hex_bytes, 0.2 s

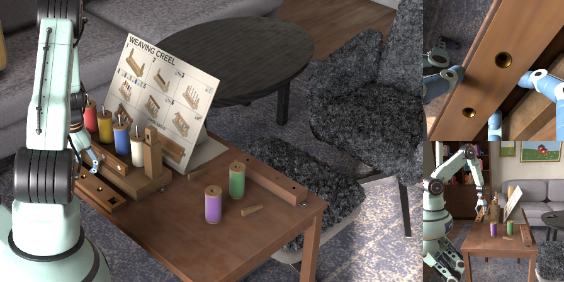R -395 1211 1563, 0 100 0, 72 0 69, 62, tips 0 -44 147, 30 21 145, -31 21 146. Base. Camera 1229, 0 58 82, 100 0 0

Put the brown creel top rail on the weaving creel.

8027D371D800800800A9E8008008008137F7805800800800800800800
